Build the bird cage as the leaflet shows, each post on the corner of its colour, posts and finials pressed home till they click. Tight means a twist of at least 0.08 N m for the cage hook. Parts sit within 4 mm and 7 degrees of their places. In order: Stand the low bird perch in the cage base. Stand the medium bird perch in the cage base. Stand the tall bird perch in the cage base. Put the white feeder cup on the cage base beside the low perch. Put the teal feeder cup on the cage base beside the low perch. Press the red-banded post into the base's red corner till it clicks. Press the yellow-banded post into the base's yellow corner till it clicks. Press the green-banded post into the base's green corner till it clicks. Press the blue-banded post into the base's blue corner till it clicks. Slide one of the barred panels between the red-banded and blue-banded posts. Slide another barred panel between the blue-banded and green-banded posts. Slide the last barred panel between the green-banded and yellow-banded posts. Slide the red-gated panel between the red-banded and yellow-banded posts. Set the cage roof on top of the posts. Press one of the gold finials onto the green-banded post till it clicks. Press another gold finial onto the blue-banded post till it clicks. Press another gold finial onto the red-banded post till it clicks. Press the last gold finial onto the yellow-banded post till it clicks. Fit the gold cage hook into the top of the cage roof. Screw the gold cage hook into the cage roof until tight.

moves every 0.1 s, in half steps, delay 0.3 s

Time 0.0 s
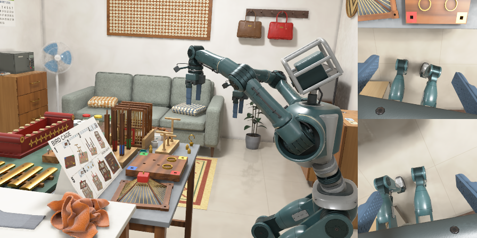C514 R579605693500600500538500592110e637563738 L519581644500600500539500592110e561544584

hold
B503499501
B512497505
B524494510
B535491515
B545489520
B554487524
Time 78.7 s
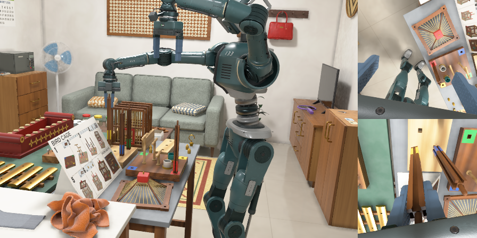C514 R417605707503599486599499516019e483538745 L490529573500600500434500575110e562492562

R608500485500464498500
R612498478500464498500
R610498476498464498500
R612500476498466498500
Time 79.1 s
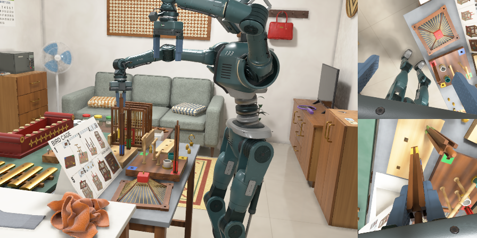C514 R435605709506599488591499542019e488534763 L490529573500600500434500575110e562492562

R612500476500466498500e518492531
R612500476500464498500e514488522
R612500476500464500500e510488512
R612500476500466498500
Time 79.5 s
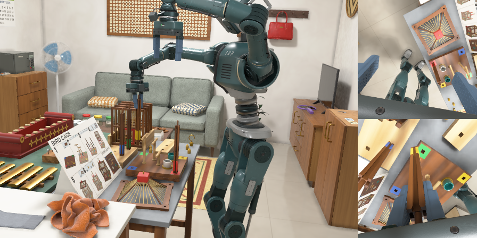C514 R461604704510599490574500567019e493533772 L490529573500600500434500575110e562492562

R612500478500466498500
R612500478500464498500
R612500476500464500500
R612500476500464498500
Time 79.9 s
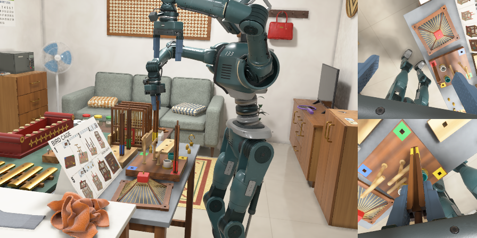C514 R481604700512599492558500582019e494531774 L490529573500600500434500575110e562492562

R601506480500466498500e481498467
R586518484500466498500e479506465
R562530489500472500500e481512467
R532538495498478500500e488518479
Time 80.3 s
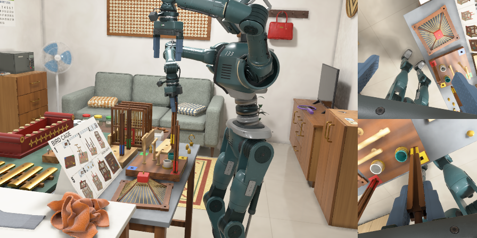C514 R504604695513599496534500594019e491531769 L490529573500600500434500575110e562492562

R509530498498488498500
R500514500500494498500
hold
R500500500
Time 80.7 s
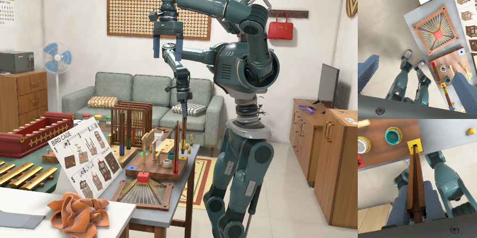C514 R513611693514599497518500598019e489534764 L490529573500600500434500575110e562493562

hold
R500502500
R500506500
R498510500
R498512500
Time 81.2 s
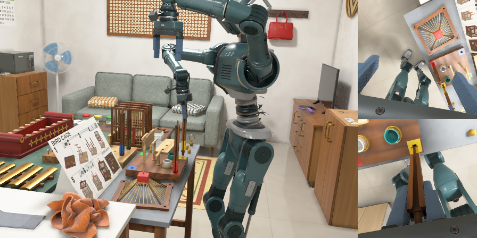C514 R512612693514599498517500598019e488534764 L490529573500600500434500575110e562492562

R498512500
R500512500
R500512500
R500512500
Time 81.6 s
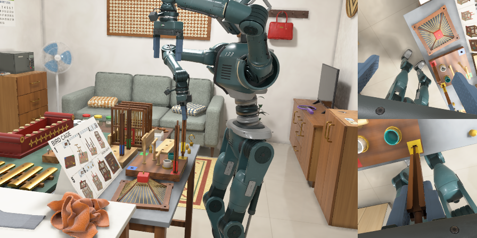C514 R512614693514599498517500598019e488536763 L490529573500600500434500575110e562492562

R500510500
R500510500
R500512500
R500512500
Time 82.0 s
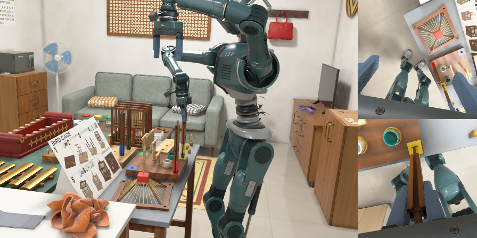C514 R512617693514599498517500598019e488537763 L490529573500600500434500575110e562492562

R500512500
R500510500
R500510500
R500508500
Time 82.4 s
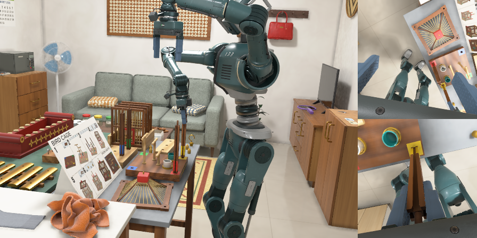C514 R512619693514599498517500598019e488539762 L490529573500600500434500575110e562492562

R500512500
R500514500
R498516500
R498518500
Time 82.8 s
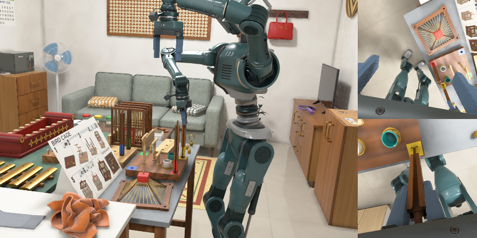C514 R512620693514599498517499598019e488539762 L490529573500600500434500575110e562492562

R498500500
hold
hold
hold
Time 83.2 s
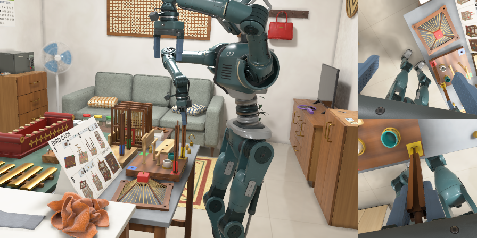C514 R512620693514599498517500598019e488539763 L490529573500600500434500575110e562492562

hold
hold
hold
R498498498
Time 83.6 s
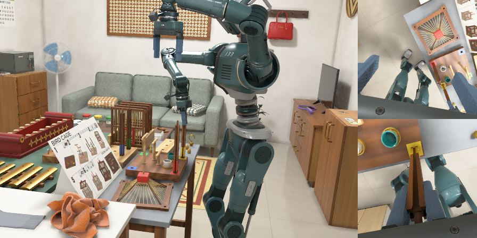C514 R512620693514599498517500598019e488540762 L490529573500600500434500575110e562492562

hold
hold
hold
hold
hold
R498496498
R498494498
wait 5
R500500500
hold
hold
hold
R500500500
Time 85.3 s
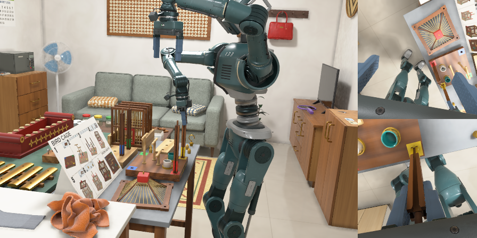C514 R512620693514599498518500598019e488540762 L490529573500600500434500575110e562492562

hold
hold
hold
R500500500500500500526
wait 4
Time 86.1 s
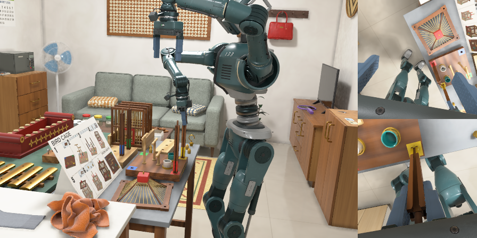C514 R512620693514599498518500598025e488540762 L490529573500600500434500575110e562492562

hold
R500496500
R498476500
R498454500
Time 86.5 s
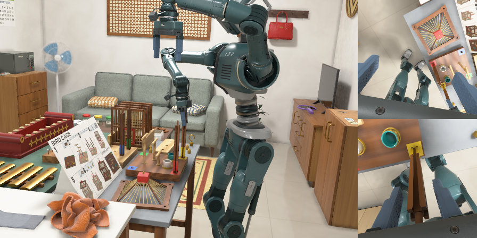C514 R512620693514599498518500598045e488540762 L490529573500600500434500575110e562492562

R500438500
R498430500
R493428503
R482434508
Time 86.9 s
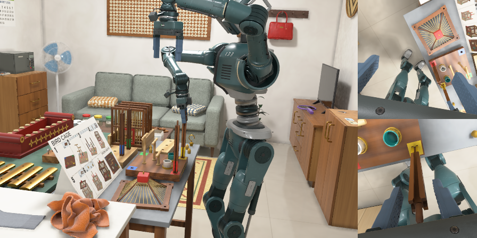C514 R512611693514599498517500598045e488535764 L490529573500600500434500575110e562492562

R452458522502502502500
R420482535501502506500e527484543
R403496542501500506500
R396500544503500507500
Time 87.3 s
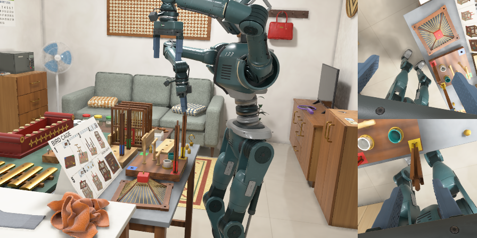C514 R509599694514599498517500598045e492529769 L490529573500600500434500575110e562492562

R393502546503502507500
R396500544503502507500
R396500544502502509500
R398502545
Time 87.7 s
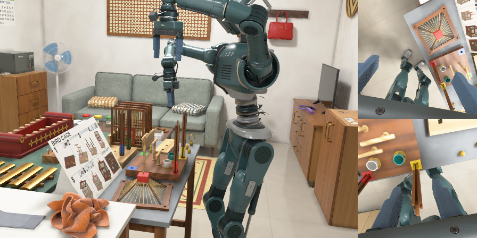C514 R489598703510600499518499598045e497529777 L490529573500600500434500575110e562492562

R398506545501500506500e500500500
R398506545500500508500
R403506542502500509500
R414506536503502507500
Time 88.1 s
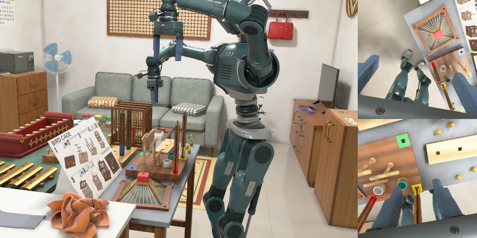C514 R467598713506600500520499598045e498530779 L490529573500600500434500575110e562492562

R433506526
R455504519501500504500
R478502507
R494500501
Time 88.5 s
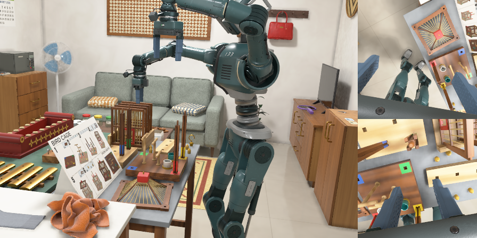C514 R448600722502600500520499598045e496531776 L490529573500600500434500575110e562492562

hold
hold
R491512502
R483526502
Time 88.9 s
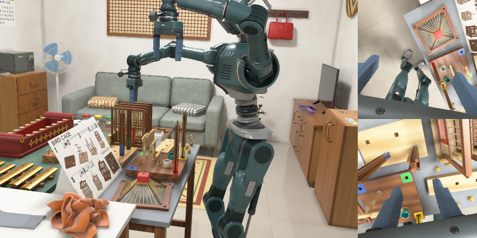C514 R444600723501600501520499598045e495531775 L490529573500600500434500575110e562492562

R479542503
R476550505
R481548504
R487546501500500502500
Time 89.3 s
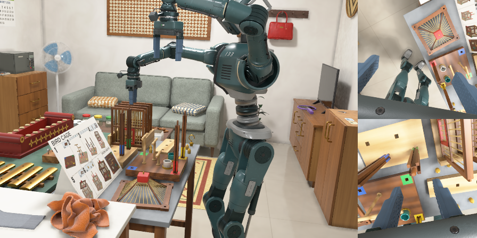C514 R441605724501600501520499598045e494534774 L490529573500600500434500575110e562492562

R494544501
R498542500
R498538500e494510490
R500532502
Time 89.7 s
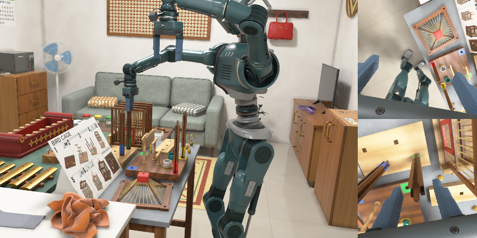C514 R438614724501600501520499598045e492538771 L490529573500600500434500575110e562492562

R500516502
R500506500
hold
hold
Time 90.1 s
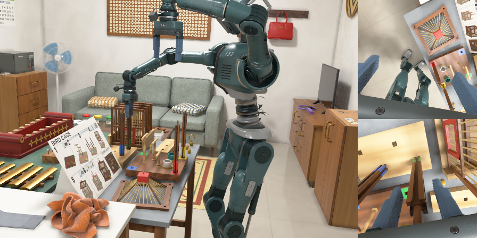C514 R438622725500600501520499598045e491540770 L490529573500600500434500575110e562492562

R500500500500500500460
R500500500500500500460
R500500500500500500460
hold
hold
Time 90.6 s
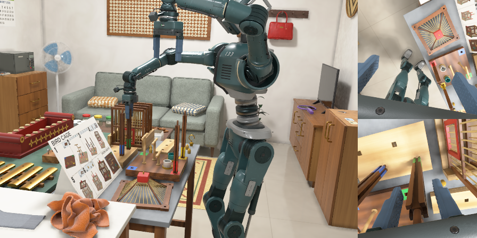C514 R438622724500600501520499598036e491540770 L490529573500600500434500575110e562492562

hold
R500498500
R500484500
R502466498
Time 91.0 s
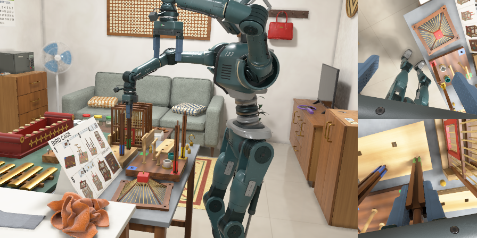C514 R438622724500600501520499598020e491540770 L490529573500600500434500575110e562492562

R508446494
R518436486
R534436467
R552448452500498498500
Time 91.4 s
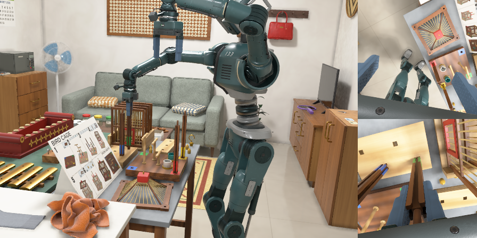C514 R439615724500600501520499598019e492538771 L490529573500600500434500575110e562492562

R565472441
R567498439500498500500
R560520442e491496484
R552532452498498500500
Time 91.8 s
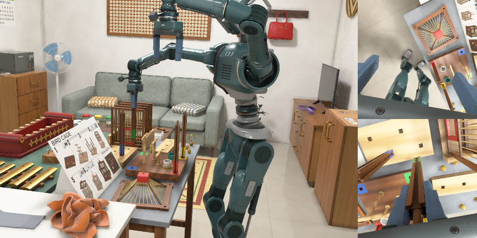C514 R450605713500600501519499598019e493533772 L490529573500600500434500575110e562492562

R536532467
R523524481
R512514490
R505506497
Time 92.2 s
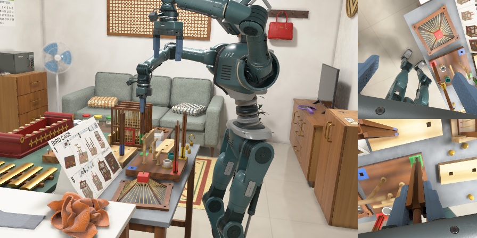C514 R459610705499600501518500598019e491533769 L490529573500600500434500575110e562493562

hold
hold
hold
R500504500
R500508502
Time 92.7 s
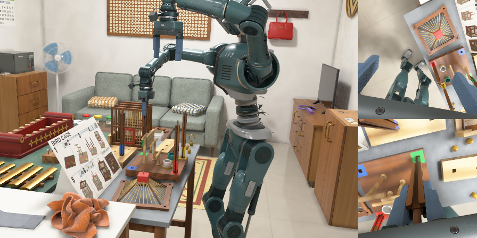C514 R460612703500600500518500598019e490534768 L490529573500600500434500575110e562493562

R500512502
R498512502
R500512500
R500512500
R500512500
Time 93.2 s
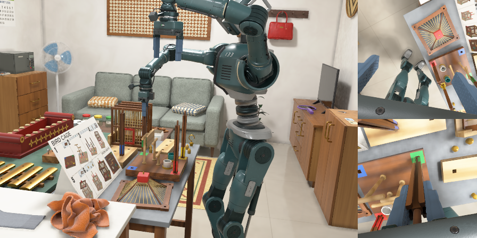C514 R460614704500600500518500598019e490535768 L490529573500600500434500575110e562493562

R500510500
R500510500
R500512500
R500512500
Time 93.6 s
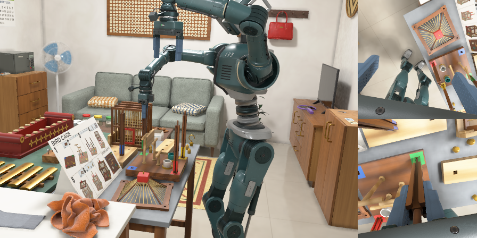C514 R460616704500600500518500598019e490536767 L490529573500600500434500575110e562493562

R500512500
R500512500
R500510500
R500508500
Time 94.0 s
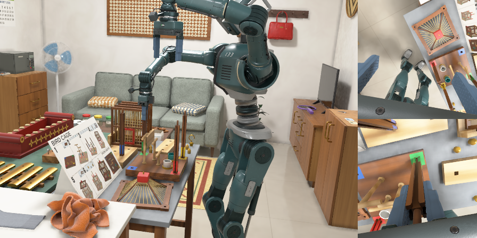C514 R460619704500600500518500598019e490538767 L490529573500600500434500575110e562493562

R500510500
R500514500
R500516502
R500518502
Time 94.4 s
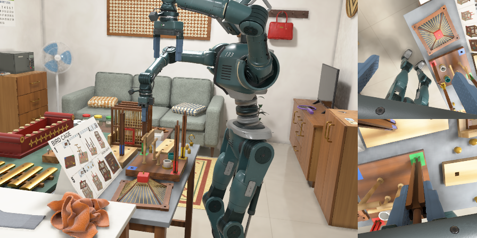C514 R460620703500600501518500598019e490538767 L490529573500600500434500575110e562493562

R500522502
R500522502
R498502500500500500500
R498502502
